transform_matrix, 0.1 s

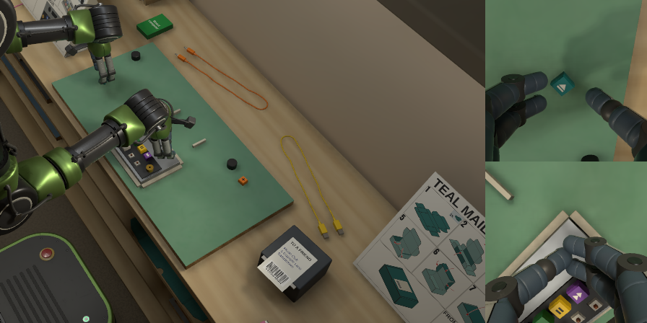R 457 -120 75, 14 -9 -99, -64 -77 -2, 0, tips 0 -4 145, 12 6 146, -12 6 146. L 456 211 55, 0 0 -100, 11 99 0, 33, tips 0 26 146, 12 -24 147, -12 -24 147. Base. Camera -6 -851 1215, 42 42 -80, 80 -60 10
right matrix: 0.755 -0.641 0.140 0.457 -0.634 -0.767 -0.094 -0.120 0.168 -0.018 -0.986 0.075; gripper: 0.000; thumb: 0.000 -0.004 0.145; index: 0.012 0.006 0.146; middle: -0.012 0.006 0.146
left matrix: -0.994 0.106 -0.003 0.456 0.106 0.994 -0.002 0.211 0.003 -0.002 -1.000 0.055; gripper: 0.033; thumb: 0.000 0.026 0.146; index: 0.012 -0.024 0.147; middle: -0.012 -0.024 0.147
base: 0.000 0.000 0.000

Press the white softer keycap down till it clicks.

right matrix: 0.755 -0.641 0.141 0.461 -0.633 -0.768 -0.101 -0.126 0.173 -0.013 -0.985 0.074; thumb: 0.000 -0.002 0.144; index: 0.012 0.005 0.146; middle: -0.012 0.005 0.146
left matrix: -0.994 0.106 -0.003 0.456 0.106 0.994 -0.002 0.211 0.003 -0.003 -1.000 0.055
